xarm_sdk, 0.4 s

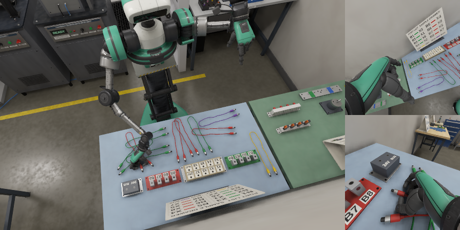R 594 -299 851, 50 2 -87, 5 -100 0, 17, tips 17 24 106, 17 69 108, 7 44 74, -10 40 66, -21 39 60. L 403 299 1411, 0 -1 -100, -100 0 0, 72, tips 15 12 123, 16 -105 124, 6 -44 75, -10 -40 66, -21 -39 59. Base. Camera 912 -164 2021, -45 14 -88, 34 94 -3
right.set_servo_cartesian([594.1, -298.5, 850.9, -180.0, -29.7, 2.7])
right.set_gripper_position(151)
right.move_thumb(16.6, 24.2, 106.3)
right.move_index(17.2, 68.9, 107.9)
right.move_middle(6.7, 43.7, 74.0)
right.move_ring(-10.1, 40.5, 66.2)
right.move_little(-21.3, 39.0, 59.6)
left.set_servo_cartesian([402.9, 299.2, 1411.0, 179.9, -0.3, -89.9])
left.set_gripper_position(636)
left.move_thumb(15.1, 12.3, 123.0)
left.move_index(15.8, -105.3, 123.8)
left.move_middle(6.2, -43.7, 74.5)
left.move_ring(-9.7, -40.3, 65.9)
left.move_little(-21.4, -39.2, 59.5)
base.move(0.0, 0.0, 0.0)

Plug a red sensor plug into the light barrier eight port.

right.set_servo_cartesian([593.5, -298.6, 842.7, -180.0, -29.8, 2.7])
right.set_gripper_position(153)
right.move_thumb(16.6, 24.0, 106.3)
right.move_index(17.0, 69.6, 108.3)
right.move_middle(6.7, 43.7, 74.1)
right.move_ring(-10.3, 40.8, 66.0)
right.move_little(-21.0, 39.0, 59.5)
left.set_servo_cartesian([402.6, 299.0, 1411.2, 179.9, -0.3, -89.9])
left.set_gripper_position(633)
left.move_thumb(15.0, 12.0, 123.1)
left.move_index(16.5, -105.7, 124.2)
left.move_middle(6.4, -43.6, 75.2)
left.move_ring(-9.9, -40.2, 66.5)
left.move_little(-21.1, -39.2, 59.3)
